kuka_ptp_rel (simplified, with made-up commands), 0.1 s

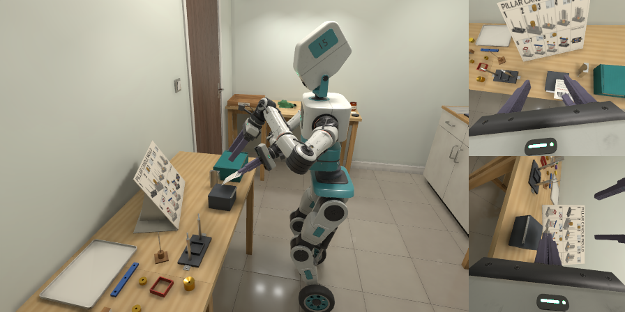R joints 48 -11 -85 101 -12 -80 -8, 424 249 167, 77 50 -39, 47 -4 88, 0. L joints 82 70 -55 131 73 -100 64, 456 313 291, 56 10 -82, 17 -99 0, 89. Torso joints 365. Base. Camera 250 1441 810, 15 -89 -42, -99 -16 -1

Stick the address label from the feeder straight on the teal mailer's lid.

R: PTP_REL {A1 0.00, A2 0.04, A3 0.00, A4 0.06, A5 -0.01, A6 -0.01, A7 0.02}
R: GRIP(0.0)
L: PTP_REL {A1 0.03, A2 -0.06, A3 -0.01, A4 0.02, A5 -0.01, A6 -0.07, A7 0.05}
